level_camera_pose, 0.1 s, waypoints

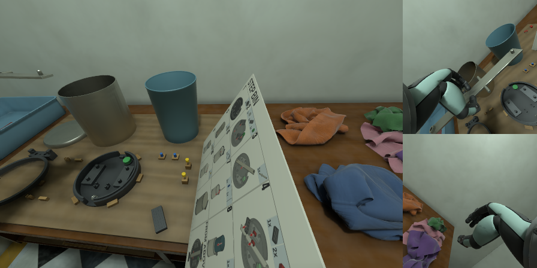R 615 69 85, 13 87 48, 22 -50 84, 30, tips 13 18 104, 18 61 105, 3 61 105. L -399 74 277, 0 100 3, -9 3 -100, 8, tips 15 -26 90, 15 -55 92, 5 -38 52. Base. Camera 1237, -5 65 76, 100 8 0
R654517271513587548522450584030t500500500i500500500m500500500 L400518319500600503491503400008t500500500i500500500m500500500 B500500500

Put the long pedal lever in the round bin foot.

R653517271513586549522450584030i500499500m500499500 L400518319500600502492502400000t500492497i502510495 B481603555
